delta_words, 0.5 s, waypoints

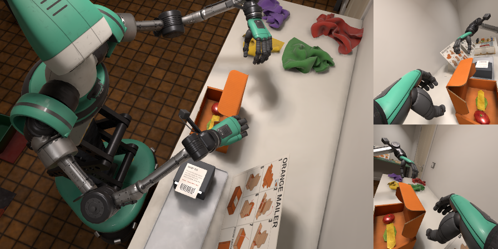R 137 1020 634, 16 87 46, 85 -36 39, 51, tips 15 14 125, 21 79 125, 4 81 126, -12 82 122, -28 83 109. L 240 1019 942, -15 88 -46, -44 35 82, 52, tips 15 -13 124, 21 -80 125, 4 -80 126, -13 -81 122, -28 -83 109. Base. Camera 2073, 0 84 54, 100 0 0

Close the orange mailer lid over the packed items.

R right 11 down 15 away 13 open 2t500499500i500501500m500500500r500500500l500500500 L right 2 down 16 near 16 open 1t500500500i500500500m500500500r500500500l500500500 B500500500
